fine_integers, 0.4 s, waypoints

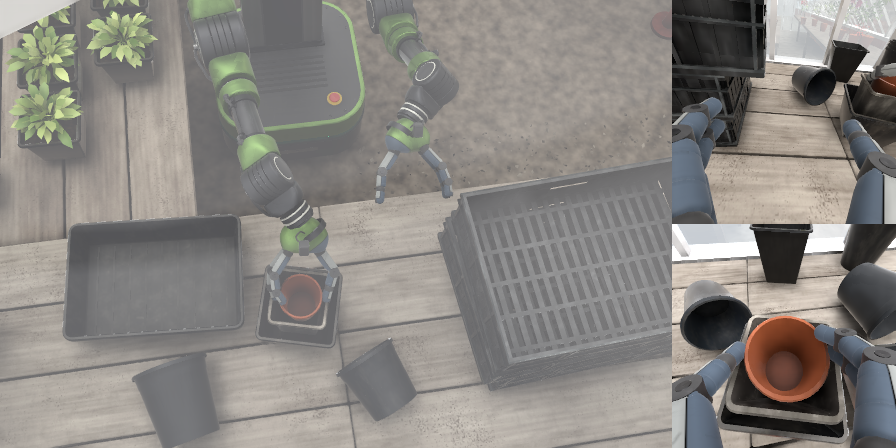R 949 -70 174, 81 -14 -57, -11 -99 10, 74, tips 0 -46 146, 12 38 147, -12 50 147. L 773 180 184, 96 -4 -27, -3 -100 2, 122, tips 0 70 146, 12 -69 147, -12 -69 147. Camera 1303 -105 1480, -35 9 -93, 15 99 4
94898,-7022,17442,26676,-718,13790,7353,0,-4649,14577,1152,3816,14677,-1152,5011,14651,77341,18043,18379,24793,-266,18769,12169,0,7017,14566,1151,-6875,14663,-1151,-6851,14687

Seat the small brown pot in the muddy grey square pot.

94824,-6978,17219,26679,-720,13796,5874,0,-4499,14577,1151,3844,14674,-1152,4661,14701,77340,18053,18378,24803,-252,18742,12184,0,7087,14567,1152,-6915,14667,-1151,-6850,14719
